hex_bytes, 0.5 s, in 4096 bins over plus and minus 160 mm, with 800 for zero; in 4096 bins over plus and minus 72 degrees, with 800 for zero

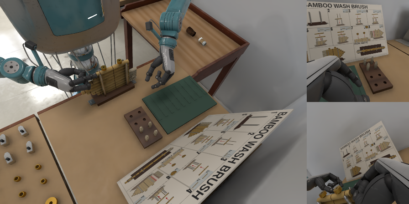R -164 452 386, 82 24 51, 55 -9 -83, 0, tips 21 44 80, 17 50 125, 6 43 75. L 36 491 406, -56 76 -34, -57 -6 82, 11, tips 15 -28 125, 15 -66 125, 6 -43 73. Base. Camera 586, 7 84 54, 100 -9 0

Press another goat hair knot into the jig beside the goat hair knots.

800800800800800800FFF8008008008057E77F4800800800A9931CA198213628D8E23800800800800800800800800800800800800
